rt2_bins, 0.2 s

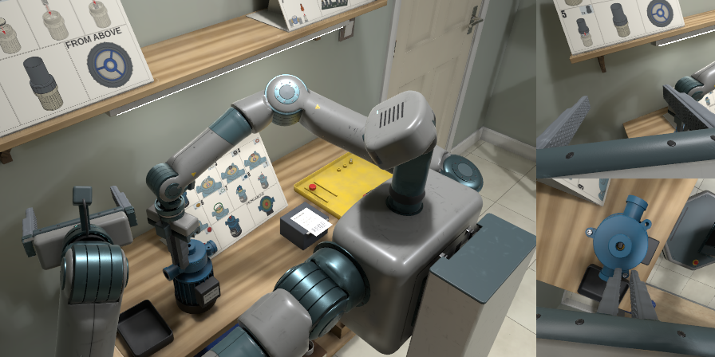R 506 250 1010, 0 -1 -100, -97 -23 0, 15. L 411 480 1396, 92 -26 -28, -28 -96 -3, 128. Base. Camera -288 668 1939, 58 -54 -61, -68 -73 -1

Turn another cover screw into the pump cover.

0 128 128 129 128 128 181 210 128 128 128 128 128 128 0 128 128 128
